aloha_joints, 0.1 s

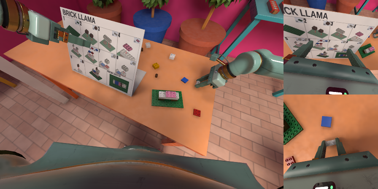R joints 108 65 -112 104 -95 57 -50, 537 -279 19, 16 39 -91, 92 -39 0, 31. L joints 59 66 -15 131 -131 98 -10, 520 273 251, 61 -35 -71, -50 -86 0, 110. Torso joints 180. Base. Camera 206 6 452, 47 4 -88, 9 -100 0
[1.031, 1.157, -0.270, 2.284, -2.290, 1.718, -0.172, 1.00, 1.886, 1.128, -1.958, 1.822, -1.656, 0.987, -0.865, 0.28, 0.180, 0.000, 0.000, 0.000]

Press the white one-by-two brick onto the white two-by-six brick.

[1.031, 1.157, -0.270, 2.284, -2.291, 1.718, -0.173, 1.00, 1.887, 1.129, -1.957, 1.823, -1.656, 0.989, -0.864, 0.00, 0.180, 0.000, 0.000, 0.000]
